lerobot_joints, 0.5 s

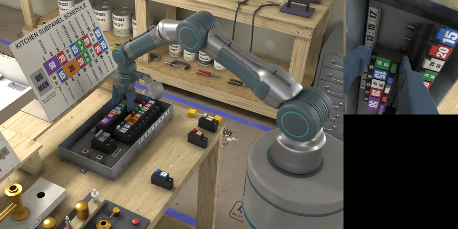R joints 9 65 63 0 52 -99, 732 -110 930, 0 0 -100, -100 0 0, 57. Torso joints 312. Base. Camera -151 1102 2065, 39 -68 -62, -87 -49 0
{"j1.pos": 9.0, "j2.pos": 64.5, "j3.pos": 62.8, "j4.pos": 0.2, "j5.pos": 52.3, "j6.pos": -99.0, "grip.pos": 63, "t1.pos": 312.4, "forward.pos": 0.0, "left.pos": 0.0, "turn_left.pos": 0.0}

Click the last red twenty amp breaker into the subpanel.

{"j1.pos": 9.1, "j2.pos": 58.8, "j3.pos": 68.3, "j4.pos": 0.0, "j5.pos": 52.4, "j6.pos": -92.0, "grip.pos": 63, "t1.pos": 312.4, "forward.pos": 0.0, "left.pos": 0.0, "turn_left.pos": 0.0}
